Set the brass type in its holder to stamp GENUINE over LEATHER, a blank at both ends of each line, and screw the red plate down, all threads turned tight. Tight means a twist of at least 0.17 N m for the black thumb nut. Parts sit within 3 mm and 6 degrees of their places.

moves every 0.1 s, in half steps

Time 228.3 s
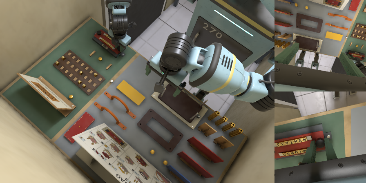C569 R501772417500600500572500430023e500680485 L538683328500600500423500564110e610648309

R500500500501602498500e499496498
R500500500501606498500
R500500500500606500500
R500500500500606500500
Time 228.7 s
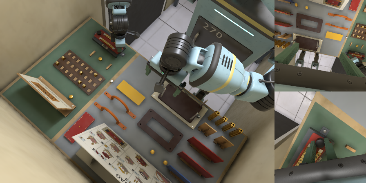C569 R501772417500600500500500400023e500679485 L538683328500600500423500564110e610648309

R500500500501606498500
R500500500499608498500
R499500502501606498500
R499500502500606500500
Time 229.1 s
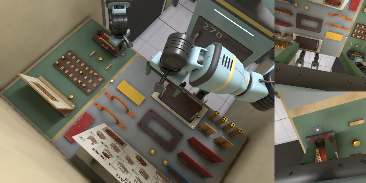C569 R501772417500600500427500432023e501680485 L538683328500600500423500564110e610648309

R499500502501608498500
R499500502501608498500e499496498
R500500500501606498500
R500500500501606498500
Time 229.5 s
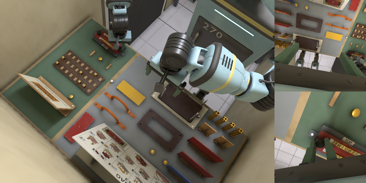C569 R501772417499600500400499506023e501680485 L538683328500600500423500564110e610647309

R500500500501608498500
R502500501499608498500
R502500501499606498500
R502500501499606496500
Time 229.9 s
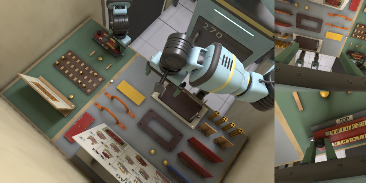C569 R501772417499600500436499577023e501680485 L538683328500600500423500564110e610647309

R502500501499608496500
R502500501499606498500
R500500500498606499500
R500500500498608499500e498494499
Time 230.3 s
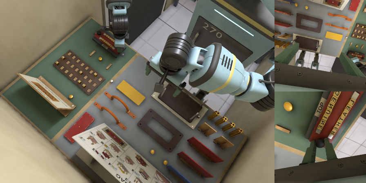C569 R501772417500600501512499599023e501681485 L538683328500600500423500564110e610647309

R500500500499608498500
R500500500498598499500
R500500500498560499500
R500500500500522500500
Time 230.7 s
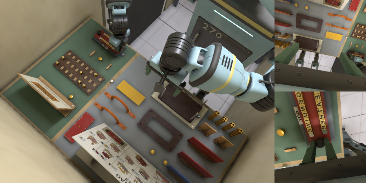C569 R501772417500600500564500577023e501680485 L538683328500600500423500564110e610648309

hold
hold
R500500500500498500510
hold
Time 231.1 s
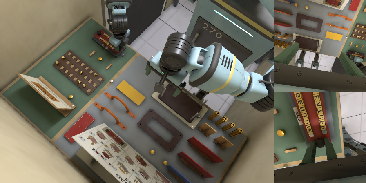C569 R501772417500600500565500576031e501680485 L538683328500600500423500564110e610648309

R500500500500500500500
hold
R500500500500492500500
R500500500500456500500
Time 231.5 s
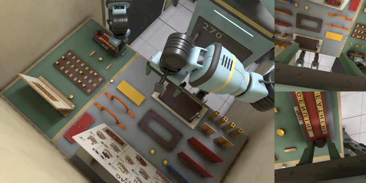C569 R501772417500600500559500581033e501680485 L538683328500600500423500564110e610648309

R502500501499416502500
R502500501499400502500
R500500500500396500500
R498500501500396500500
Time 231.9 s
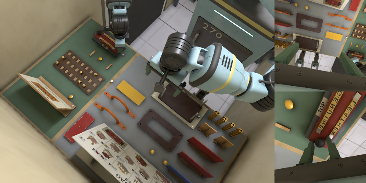C569 R501772417500600500488500599033e501680485 L538683328500600500423500564110e610648309

R499500502499396502500
R500500500499394502500
R500500500500396500500
R500500500500396500500
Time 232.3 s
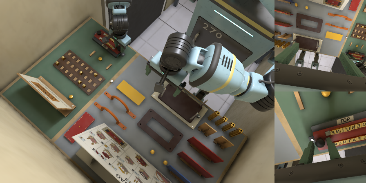C569 R501772418500600500421500561033e501680485 L538683328500600500423500564110e610648309

R498500499499396502500e499494498
R498498499499394502500
R498498499499396502500
R501502502502396501500
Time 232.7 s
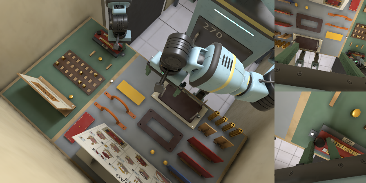C569 R501772418500600500401500485033e501680485 L538683328500600500423500564110e610648309

R498500499499402502500
R498500499499440502500
R500500500500480500500
hold
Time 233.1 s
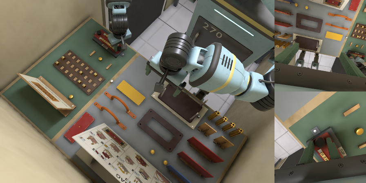C569 R501772418500600500413500450033e501680485 L538683328500600500423500564110e610647309

R500500500500500500467
hold
hold
hold
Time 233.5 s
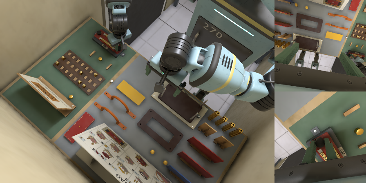C569 R501772418500600500413500450024e501680485 L538683328500600500423500564110e610647309

R500500500500504500500
R500500500500524500500
R500500500500542500500
R500500500500550500500
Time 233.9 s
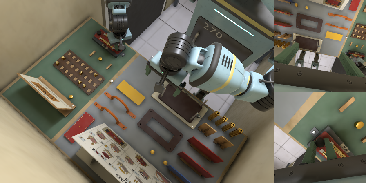C569 R501772418500600500405500470024e501680485 L538683328500600500423500564110e610647309

R500500500500552500500
R500500500500552500500
R500500500501552498500
R500500500501552498500
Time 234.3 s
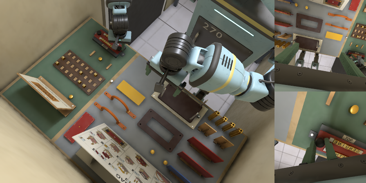C569 R501772418500600500400500509024e501680485 L538683328500600500423500564110e610647309

R500500500501552498500
R500500500501552498500
R500500500499550498500
R500500500499538498500
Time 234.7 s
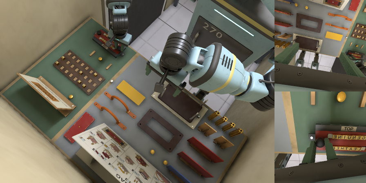C569 R501772418500600500410500544024e501680485 L538683328500600500423500564110e610647309

R500500500500526500500
R500500500500520500500
R500500500500494500500
hold
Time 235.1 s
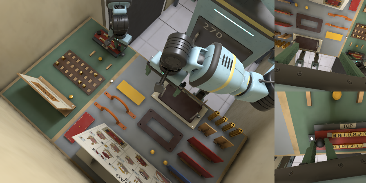C569 R501772417500600500413500549024e501680485 L538683328500600500423500564110e610647309

hold
hold
hold
R500500500500512500500
R500500500500526500500
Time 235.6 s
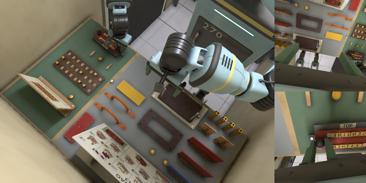C569 R501772417500600500415500553024e501680485 L538683328500600500423500564110e610647309

R500500500500532500500
R500500500500532500500
R500500500500522500500
hold
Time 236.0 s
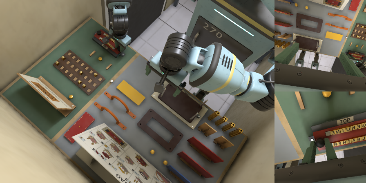C569 R501772417499600500426499567024e501681485 L538683328500600500423500564110e610647309

hold
R500500500500502500510
R500500500500500500509
hold
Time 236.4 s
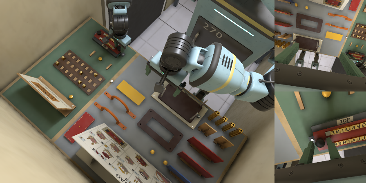C569 R501772417499600500426499567033e501681485 L538683328500600500423500564110e610647309

hold
R500498500
R499484502
R495472505500498500505
R482476514500490500500
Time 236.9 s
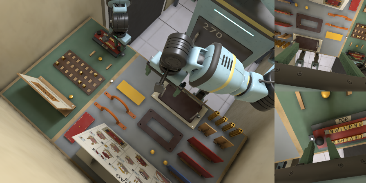C569 R501769418499600500426499567033e502679487 L538683328500600500423500564110e610647309

R469486525500478500500
R457494536500470500500
R452498541500466500500
R448500540500466500500
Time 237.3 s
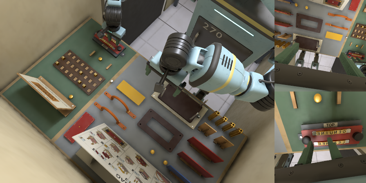C569 R492767425500600500413500550038e505676492 L538683328500600500423500564110e610647309

R448500540500466500500
R449500542500466500500
R449500542500464500500
R449500542499464502500
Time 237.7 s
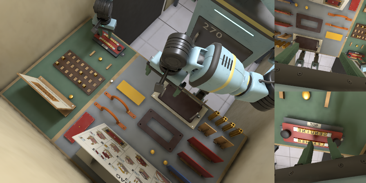C569 R481767434500600500403500525038e508674496 L538683328500600500423500564110e610647309

R452502539499468502500
R466506528500476500500
R479510517500486500500
hold
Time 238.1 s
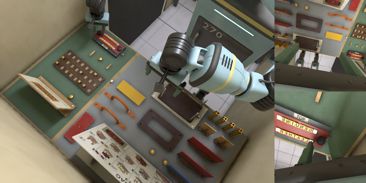C569 R473768441500600500400500507038e508673497 L538683328500600500423500564110e610647309

R498502501
hold
hold
R500508500
R500514500
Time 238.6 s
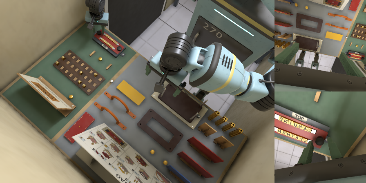C569 R473769441500600500400500507038e508673497 L538683328500600500423500564110e610647309

R499516502
R499516502
R500510500500498500500
hold
